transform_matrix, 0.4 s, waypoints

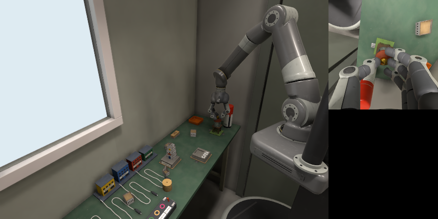R 536 -36 797, 0 0 -100, 81 58 0, 16, tips 0 -19 175, 30 12 176, 0 20 178, -30 13 176. Camera -240 778 1361, 80 -42 -42, -48 -87 -5
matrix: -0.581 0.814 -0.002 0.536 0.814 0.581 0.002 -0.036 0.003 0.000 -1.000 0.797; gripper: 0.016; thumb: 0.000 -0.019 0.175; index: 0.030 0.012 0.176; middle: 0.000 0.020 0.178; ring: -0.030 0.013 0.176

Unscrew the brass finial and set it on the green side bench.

matrix: -0.992 0.124 -0.002 0.538 0.124 0.992 0.001 -0.035 0.002 0.000 -1.000 0.797; gripper: 0.002; thumb: 0.000 -0.018 0.175; index: 0.030 0.016 0.177; middle: 0.000 0.015 0.177; ring: -0.030 0.016 0.177
